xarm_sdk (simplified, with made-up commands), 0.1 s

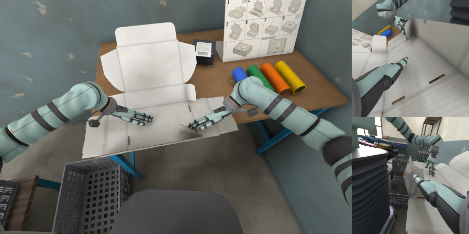R 381 -121 826, -59 5 -81, 8 100 0, 25, tips 47 87 62, 22 120 82, 2 129 85. L 417 194 803, -22 3 -97, -37 92 11, 25, tips 47 -87 63, 23 -121 81, 4 -129 86. Base. Head 2 50. Camera 141 2 1336, 53 2 -85, 3 -100 0
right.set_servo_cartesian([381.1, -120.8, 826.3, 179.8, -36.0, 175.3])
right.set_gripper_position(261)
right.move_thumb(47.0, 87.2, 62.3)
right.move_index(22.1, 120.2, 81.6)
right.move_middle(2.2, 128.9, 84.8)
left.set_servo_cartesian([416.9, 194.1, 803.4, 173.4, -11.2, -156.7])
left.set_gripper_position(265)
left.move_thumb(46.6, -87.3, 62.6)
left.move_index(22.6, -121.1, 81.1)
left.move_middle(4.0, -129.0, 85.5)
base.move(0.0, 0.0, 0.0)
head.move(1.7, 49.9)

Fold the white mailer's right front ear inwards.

right.set_servo_cartesian([369.3, -109.6, 824.7, 182.6, -39.6, 173.4])
right.move_thumb(47.8, 87.2, 62.7)
right.move_index(22.8, 120.6, 81.3)
right.move_middle(2.6, 128.9, 84.8)
left.set_servo_cartesian([414.5, 197.7, 793.1, 169.3, -11.9, -156.0])
left.set_gripper_position(108)
left.move_thumb(47.4, -86.9, 63.0)
left.move_index(22.6, -122.2, 80.2)
left.move_middle(-1.2, -104.4, 104.5)
base.move(-0.1, 0.0, 0.0)
